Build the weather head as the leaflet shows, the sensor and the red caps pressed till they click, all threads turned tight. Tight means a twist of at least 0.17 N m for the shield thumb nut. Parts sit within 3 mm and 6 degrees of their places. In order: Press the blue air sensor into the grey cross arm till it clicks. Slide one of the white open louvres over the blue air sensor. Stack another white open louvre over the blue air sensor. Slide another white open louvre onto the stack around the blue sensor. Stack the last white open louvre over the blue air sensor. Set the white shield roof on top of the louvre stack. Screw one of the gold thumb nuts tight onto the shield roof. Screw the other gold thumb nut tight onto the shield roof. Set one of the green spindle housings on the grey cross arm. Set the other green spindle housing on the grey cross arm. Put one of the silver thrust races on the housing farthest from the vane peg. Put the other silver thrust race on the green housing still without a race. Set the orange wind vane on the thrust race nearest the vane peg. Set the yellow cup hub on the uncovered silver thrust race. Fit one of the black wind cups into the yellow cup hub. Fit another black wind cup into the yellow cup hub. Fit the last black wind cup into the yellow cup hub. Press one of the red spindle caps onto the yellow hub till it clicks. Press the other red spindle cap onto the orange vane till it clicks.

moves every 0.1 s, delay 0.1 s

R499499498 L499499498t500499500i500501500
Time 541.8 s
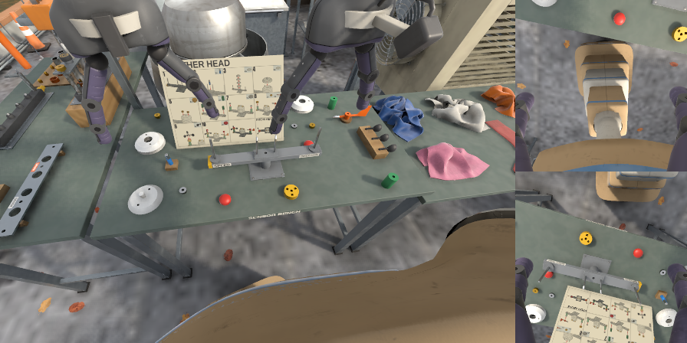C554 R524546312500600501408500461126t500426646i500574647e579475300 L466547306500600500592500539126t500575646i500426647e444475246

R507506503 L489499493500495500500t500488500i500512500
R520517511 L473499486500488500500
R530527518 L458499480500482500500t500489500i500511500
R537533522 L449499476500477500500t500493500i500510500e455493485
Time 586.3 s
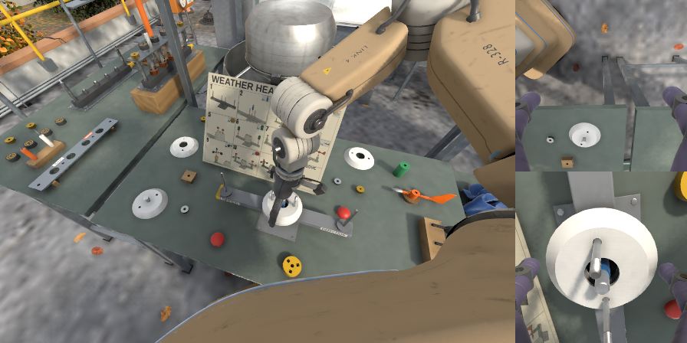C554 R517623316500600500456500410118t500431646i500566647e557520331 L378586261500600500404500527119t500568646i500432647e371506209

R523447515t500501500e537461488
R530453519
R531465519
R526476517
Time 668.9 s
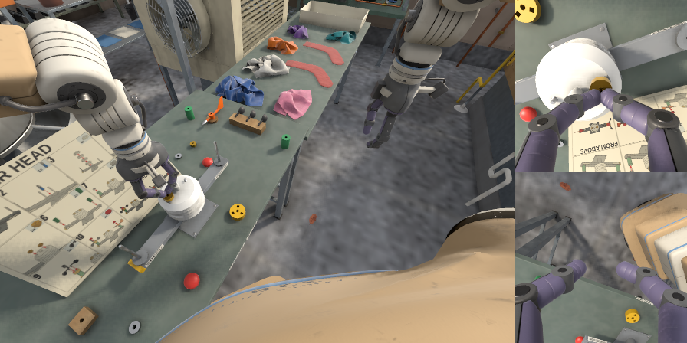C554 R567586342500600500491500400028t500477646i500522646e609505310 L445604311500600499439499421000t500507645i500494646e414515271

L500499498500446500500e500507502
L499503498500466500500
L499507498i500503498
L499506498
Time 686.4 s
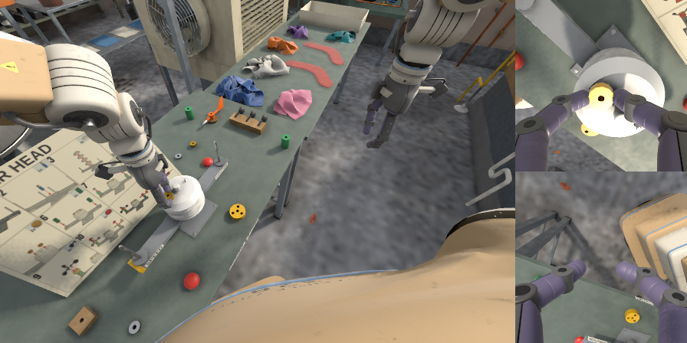C554 R567586341500600500491500400028t500477646i500522646e609505310 L446609311500600500465500594020t500519645i500482646e419509270

Lt500506500i500494500
Lt500504501
Li500498500
L498491497
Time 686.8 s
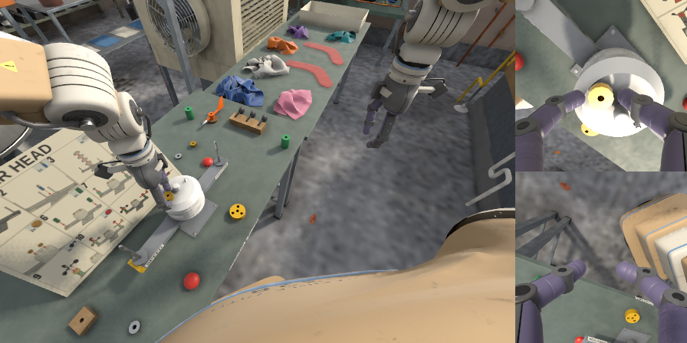C554 R567586342500600500491500400028t500477646i500522646e609505311 L445609311500600500465500594032t500525645i500476646e419508270

L496477495e499484493
L484470487500497500500e488476485
L467471475500494500500
L454477466500493500500
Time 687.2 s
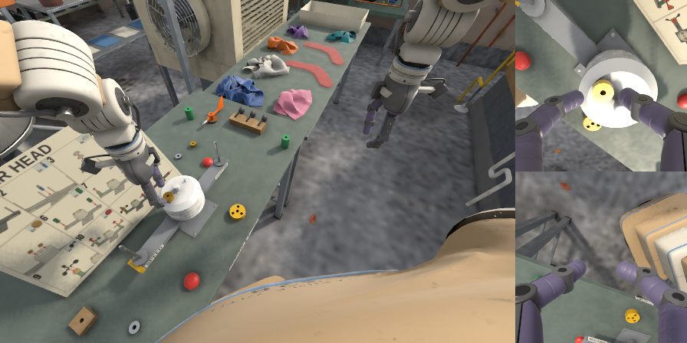C554 R567586341500600500491500400028t500477646i500522646e608505310 L442601308500600500464500593033t500525646i500476646e416502266

L448481462500492500500e449490467
L446485460499491500500e448498463
L446486460499491500500e450503459
L446487460499491500500e456505456
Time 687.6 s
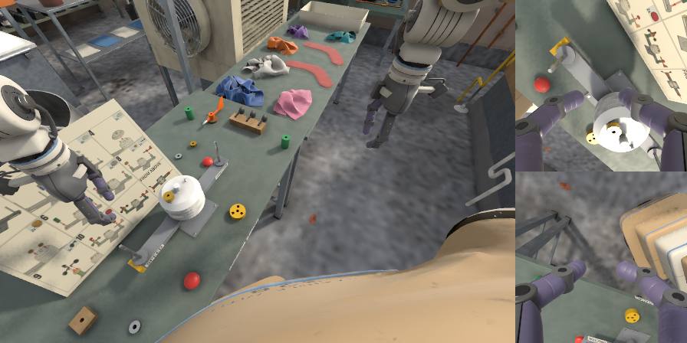C554 R567586342500600500491500400028t500477646i500522646e609505311 L422593294500600501453499588033t500525646i500476646e396496251

L446486459499491500500e460508453
L446486459499491501500
L446487460499491501500
L449488462499491501500e482505454
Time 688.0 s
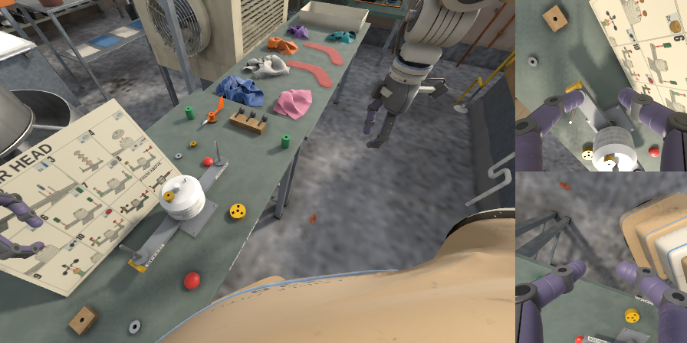C554 R567586342500600500491500400028t500477646i500522646e609505311 L400587277501600501442499581033t500525646i500476646e378499229

L455489466499492501500e489504461
L465490474499494501500
L476493482499496501500
L485495488
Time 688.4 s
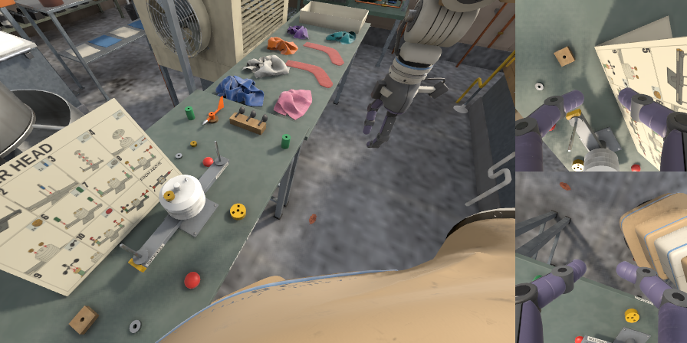C554 R567585342500600500491500400028t500477646i500522646e609505311 L382583263501600501433500574033t500525646i500476646e373502210

L494497494499499501500
hold
hold
hold
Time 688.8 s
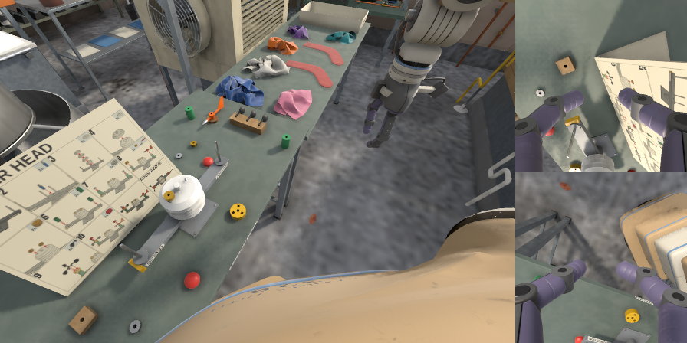C554 R567585342500600500491500400028t500477646i500522646e609505311 L378582260500600500432500573033t500525646i500476646e372503207

L500499499
B500499502
B500497507
B501493516
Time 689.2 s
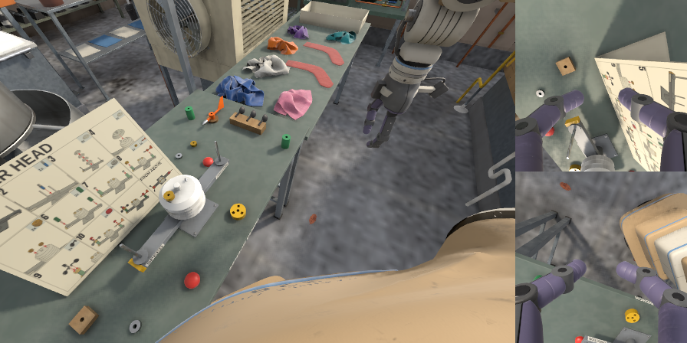C554 R567585342500600500491500400028t500477646i500522646e609505311 L378582260500600500432500573033t500525646i500476646e372503208

B502490524
B502486533
B502483540
B503479548
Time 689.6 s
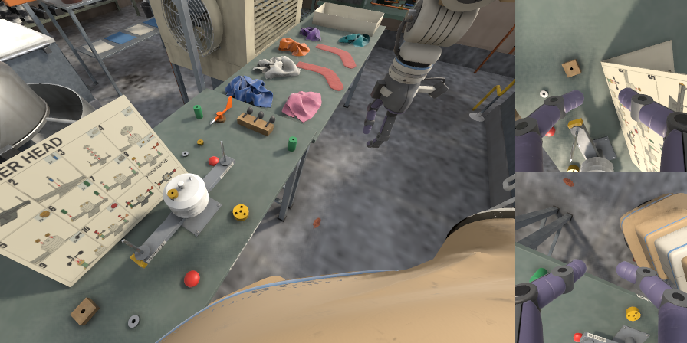C554 R567585342500600500491500400028t500477646i500522646e609505311 L378582260500600500432500573033t500525646i500476646e372503208

B504476555
B505474562
B505472567
B505469572
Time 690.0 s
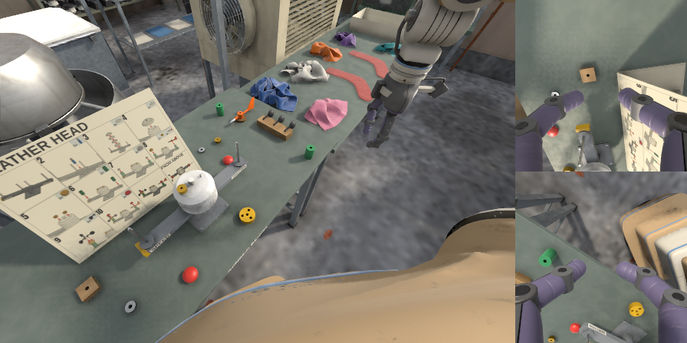C554 R567585342500600500491500400028t500477646i500522646e609505311 L378582260500600500432500573033t500525646i500476646e372503208

B506467577
B506467579
B507465582
B507465583
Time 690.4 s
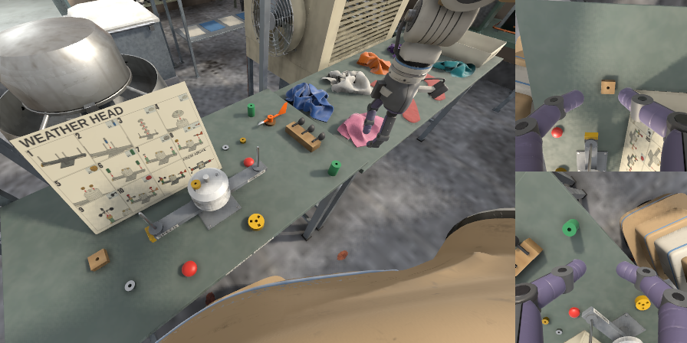C554 R567585342500600500491500400028t500477646i500522646e609505311 L378582260500600500432500573033t500525646i500476646e372503208

B507464584
B506465582
B507465584
B507467579
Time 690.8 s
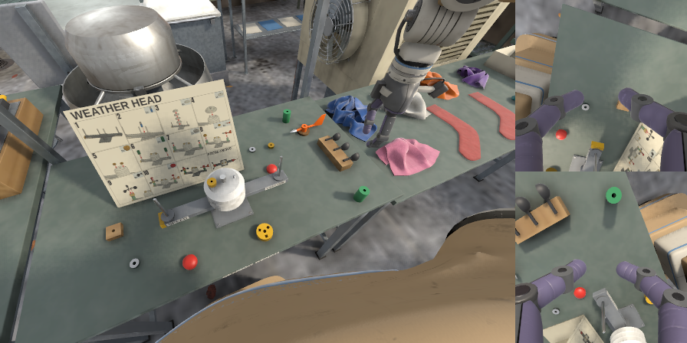C554 R567585342500600500491500400028t500477646i500522646e609505311 L378582260500600500432500573033t500525646i500476646e372503208

B506467578
B505469572
B505471568
B505473563
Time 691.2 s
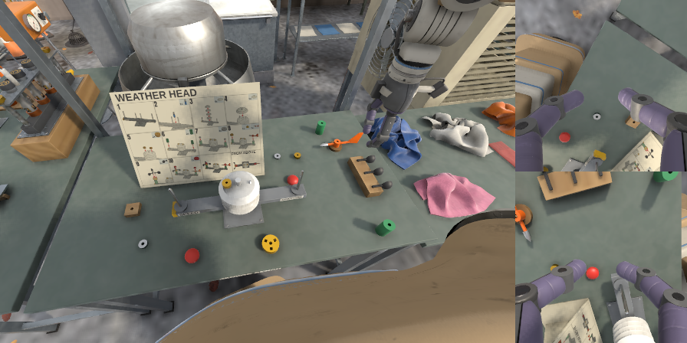C554 R567585342500600500491500400028t500477646i500522646e609505311 L378582260500600500432500573033t500525646i500476646e372503208

B504476556
B504478552
B503481544
B502485536
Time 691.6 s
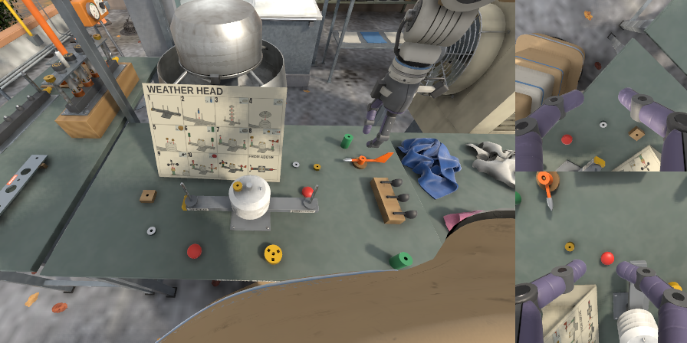C554 R567585342500600500491500400028t500477646i500522646e609505311 L378582260500600500432500573033t500525646i500476646e372503208

B501488528
B501491520
B501495512
hold
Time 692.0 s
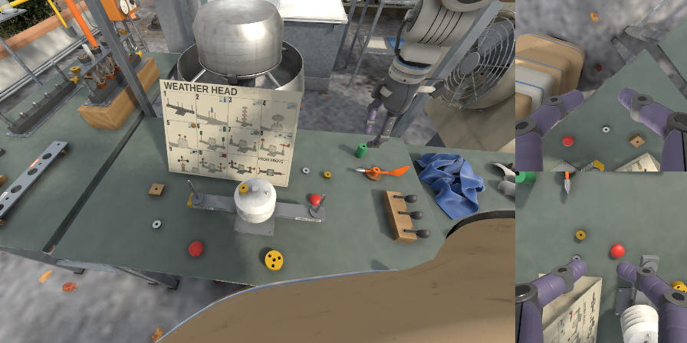C554 R567585342500600500491500400028t500477646i500522646e609505311 L378582260500600500432500573033t500525646i500476646e372503207

hold
hold
hold
hold
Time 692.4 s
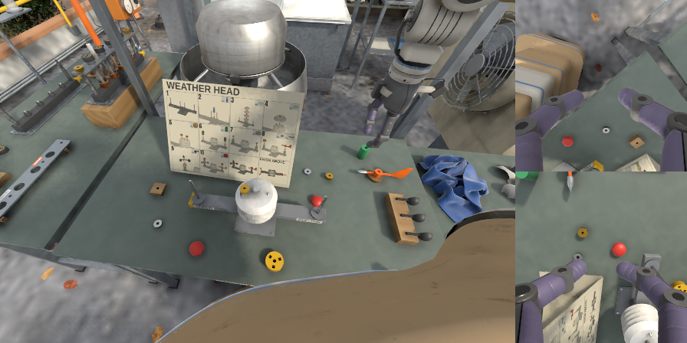C554 R567585342500600500491500400028t500477646i500522646e609505311 L378582260500600500432500573033t500525646i500476646e372503208

R499517503500498500500t500496500i500504500
R497536508500497500500t500495500
R495550512500495500500i500504500
R495557513501495500500e488529521
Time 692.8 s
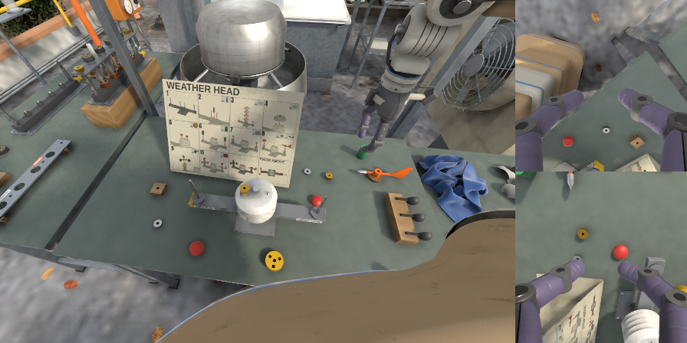C554 R566593344500600500493500400034t500475646i500525646e607508314 L378582260500600500432500573033t500525646i500476646e372503208

R495558513501494501500e488540521
R495558513501494501500e490543518
R496551511501495501500e489538514
R496542509501496501500e487529511
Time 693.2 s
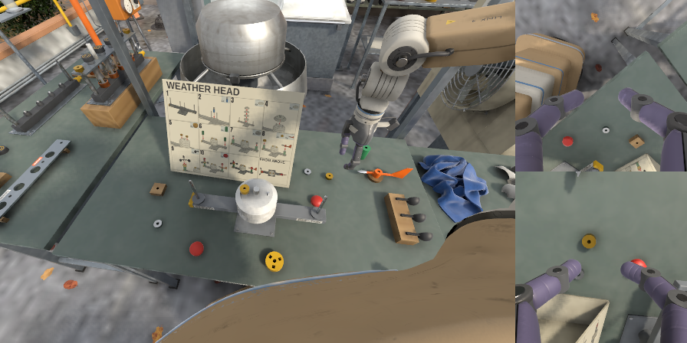C554 R563618350500600499502499400038t500473646i500527646e602523322 L378582260500600500432500573033t500525646i500476646e372503207

R497531506e490519508
R498520504501498500500e492513506
R499510502
hold
